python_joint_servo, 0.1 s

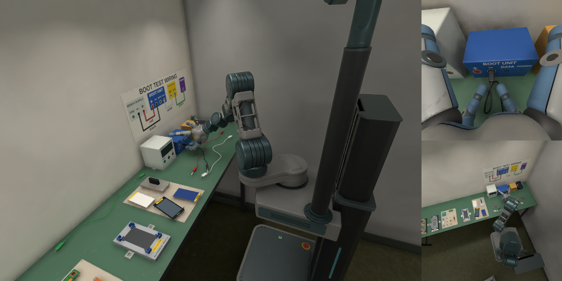R joints -39 91 25 123 -42 -3 95, 630 -90 56, 79 8 -60, -40 -68 -62, 136, tips 0 -126 136, 126 0 136, 0 28 158, -29 0 158. Torso joints 539. Base. Camera 6 752 635, 42 -76 -49, -89 -44 -9
arm.servo_j([-0.683, 1.584, 0.441, 2.151, -0.736, -0.053, 1.653])
arm.gripper.move(0.136)
arm.move_thumb(0.000, -0.126, 0.136)
arm.move_index(0.126, 0.000, 0.136)
arm.move_middle(0.000, 0.028, 0.158)
arm.move_ring(-0.029, 0.000, 0.158)
torso.move(0.539)
base.move(0.000, 0.000, 0.000)

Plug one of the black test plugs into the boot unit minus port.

arm.gripper.move(0.130)
arm.move_middle(0.000, 0.022, 0.159)
arm.move_ring(-0.023, 0.000, 0.159)
